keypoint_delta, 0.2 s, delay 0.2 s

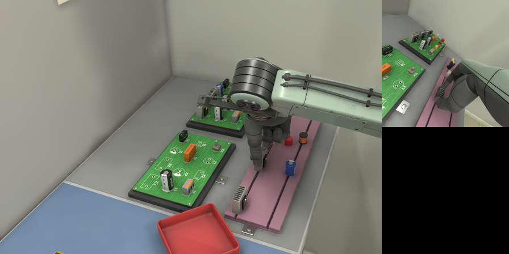R 118 551 707, 0 100 0, 45 0 89, 23, tips 20 26 148, 20 84 150, 8 52 86, -14 49 77. Base. Camera 603, -4 56 83, 100 7 0

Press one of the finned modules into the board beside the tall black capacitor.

R491481500507501514493501487t501513498i502487498m500500494r500501495 B500500500
